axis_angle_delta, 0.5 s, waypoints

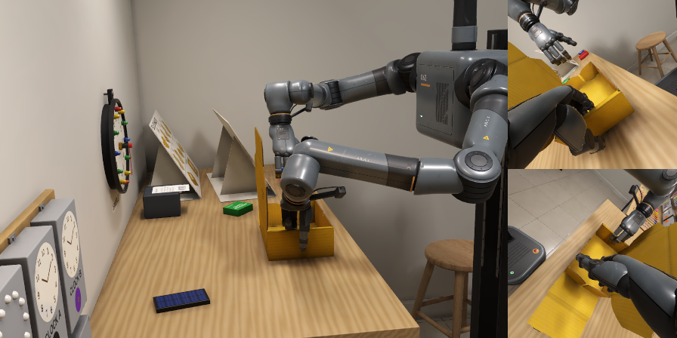R 526 -76 950, -2 -34 -94, 6 94 -34, 0, tips 76 78 91, 28 88 116, 6 76 108, -15 73 104. L 555 211 856, -1 -10 -99, 6 99 -10, 44, tips 16 -16 124, 26 -77 125, 6 -77 125, -13 -40 67. Base. Camera 812 1451 1331, -12 -97 -23, -99 13 -5

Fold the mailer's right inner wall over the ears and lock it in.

right position: 0.0 0.0 0.0; gripper: 7.2; thumb: -5.6 -9.1 3.1; index: 0.2 1.7 0.8; middle: 0.0 -3.2 -3.2; ring: 0.2 -3.3 -3.5
left position: 0.0 0.0 0.0; gripper: 4.5; thumb: 0.0 0.0 0.0; index: 0.0 0.0 0.0; middle: 0.0 0.0 0.0; ring: 0.0 0.0 0.0
base: 0.0 0.0 0.0
